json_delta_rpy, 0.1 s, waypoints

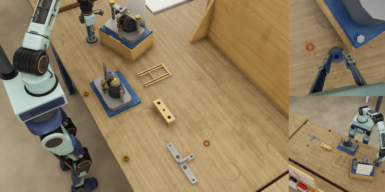R 421 413 33, -1 0 -100, 0 -100 0, 42. Base. Camera 28 -932 1301, 29 50 -81, 87 -50 0

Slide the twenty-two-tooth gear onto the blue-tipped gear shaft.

{"arm": {"position": {"x": -0.2, "y": -0.2, "z": 0.3}, "rotation": {"roll": -0.3, "pitch": 0.1, "yaw": 0.5}, "grip": 0.02}, "base": {"forward": -0.6, "left": -0.3, "turn_left": 0.0}}
